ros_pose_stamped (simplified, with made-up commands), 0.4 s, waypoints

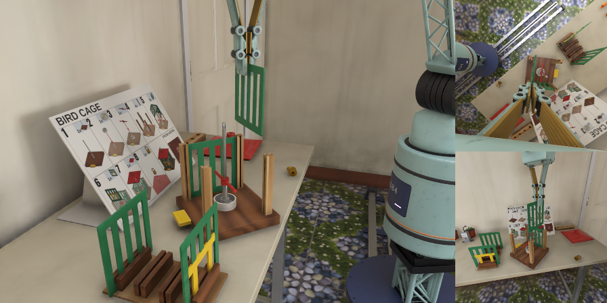R 680 217 362, 1 0 -100, 94 34 1, 2. Base. Camera 767 1031 475, -5 -93 -37, -100 6 -1
pose: {position: {x: 0.6798, y: 0.2175, z: 0.3616}, orientation: {x: 0.576, y: 0.818, z: 0.004, w: 0.005}}
gripper: {position: 0.0016}
base: {forward: 0.0000, left: 0.0000, turn_left: 0.000}

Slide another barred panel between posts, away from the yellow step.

pose: {position: {x: 0.6700, y: 0.2153, z: 0.2246}, orientation: {x: 0.565, y: 0.825, z: 0.000, w: 0.001}}
gripper: {position: 0.0000}
base: {forward: -0.0001, left: 0.0001, turn_left: 0.000}
